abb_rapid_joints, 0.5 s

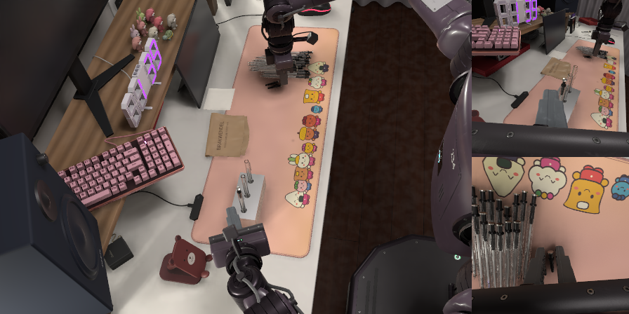R joints 103 58 -119 75 -74 11 -91, 521 -439 790, 0 0 -100, -31 95 0, 15. L joints 97 69 -115 114 -5 17 -102, 536 92 935, 41 -85 -34, -90 -43 0, 0. Torso joints 620. Base. Camera 309 517 1837, 23 -52 -82, -97 -22 -13
T_ROB_R: MoveAbsJ [102.8,58.0,-119.4,75.1,-73.7,11.1,-91.3], vmax, fine, tool0;
T_ROB_R: g_MoveTo 14.8;
T_ROB_L: MoveAbsJ [96.8,68.6,-114.9,113.9,-4.7,17.1,-102.4], vmax, fine, tool0;
T_ROB_L: g_MoveTo 0.0;
Set_torso [619.6];
Set_base [0.0,0.0,0.0];

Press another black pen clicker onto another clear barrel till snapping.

T_ROB_R: MoveAbsJ [99.6,57.4,-119.6,74.0,-70.6,10.6,-91.1], vmax, fine, tool0;
Set_base [-0.1,0.3,0.0];
